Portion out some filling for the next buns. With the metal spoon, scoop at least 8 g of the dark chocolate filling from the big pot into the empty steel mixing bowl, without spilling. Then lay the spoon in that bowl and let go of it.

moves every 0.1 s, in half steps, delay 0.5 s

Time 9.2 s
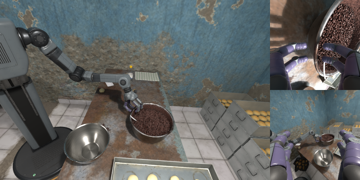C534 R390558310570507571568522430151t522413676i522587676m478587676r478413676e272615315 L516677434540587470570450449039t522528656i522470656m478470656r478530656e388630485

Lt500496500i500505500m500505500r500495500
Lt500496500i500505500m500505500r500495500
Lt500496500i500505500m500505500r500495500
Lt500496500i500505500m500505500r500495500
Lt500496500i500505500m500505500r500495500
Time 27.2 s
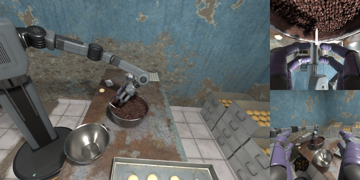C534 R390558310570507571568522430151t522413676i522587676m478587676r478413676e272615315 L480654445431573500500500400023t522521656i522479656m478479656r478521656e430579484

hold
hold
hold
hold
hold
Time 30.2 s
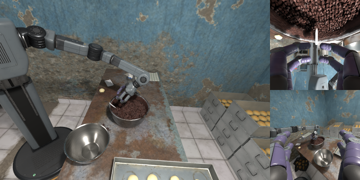C534 R390558310570507571568522430151t522413676i522587676m478587676r478413676e272615315 L480654445431573500500500400023t522521656i522479656m478479656r478521656e430579484

L482562495499498498500
L481552499
L479540498
L479530500
L482524501500498500500
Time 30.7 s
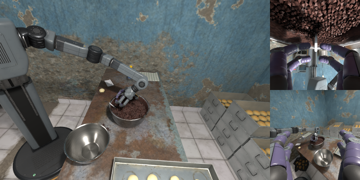C534 R390558310570507571568522430151t522413676i522587676m478587676r478413676e272615315 L477665444431572499502500400023t522521656i522479656m478479656r478521656e429584481

L489514499
hold
hold
hold
hold
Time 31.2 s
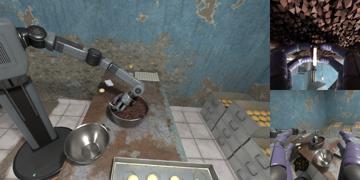C534 R390558310570507571568522430151t522413676i522587676m478587676r478413676e272615315 L472678443431573498503500400023t522521656i522479656m478479656r478521656e427589482

hold
hold
hold
hold
hold
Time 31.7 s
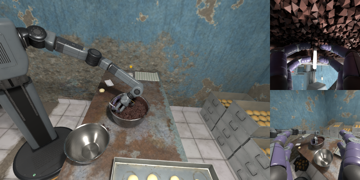C534 R390558310570507571568522430151t522413676i522587676m478587676r478413676e272615315 L471680443431573498503500400023t522521656i522479656m478479656r478521656e427589482

hold
hold
hold
hold
hold
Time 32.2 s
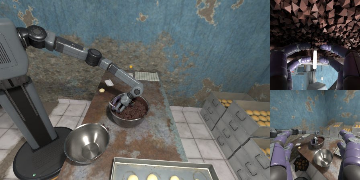C534 R390558310570507571568522430151t522413676i522587676m478587676r478413676e272615315 L471680443431573498503500400023t522521656i522479656m478479656r478521656e427589482

hold
hold
hold
L502500499
Lt500496500i500504500m500504500r500496500
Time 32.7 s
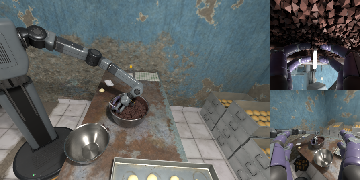C534 R390558310570507571568522430151t522413676i522587676m478587676r478413676e272615315 L471680443431573498503500400023t522521656i522479656m478479656r478521656e427589482

L502500499t500495500i500505500m500505500r500495500
Lt500495500i500505500m500505500r500495500
Lt500497500i500505500m500505500r500495500
Lt500497500i500505500m500505500r500495500
Lt500497500i500505500m500505500r500495500
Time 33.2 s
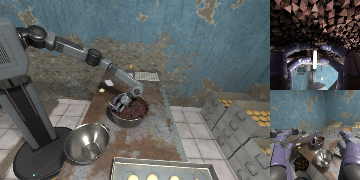C534 R390558310570507571568522430151t522413676i522587676m478587676r478413676e272615315 L471680443431573498503500400023t522521656i522479656m478479656r478521656e427589482

Lt500496500i500505500m500505500r500499500
Lt500496500i500506500m500502500
Lt500496500i500506499m500500499
Lt500501500i500506499r500500499
L498500501t500498498i500505496m500505497r500495497
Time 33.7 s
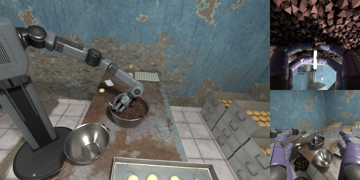C534 R390558310570507571568522430151t522413676i522587676m478587676r478413676e272615315 L471680443431573498503500400011t522515656i522485656m478486656r478514656e427589482

Lt500497498i500506496m500506498r500494497
hold
hold
hold
hold
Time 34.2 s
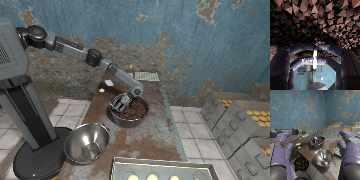C534 R390558310570507571568522430151t522413676i522587676m478587676r478413676e272615315 L472680443431573498503500400003t522512656i522490657m478488656r478514656e427589482

hold
hold
hold
hold
hold
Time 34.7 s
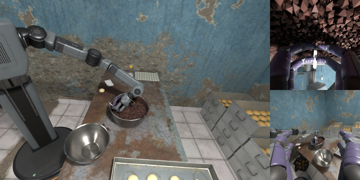C534 R390558310570507571568522430151t522413676i522587676m478587676r478413676e272615315 L472680443431573498503500400001t522511655i522491656m478489656r478513655e427589482

hold
hold
hold
hold
hold
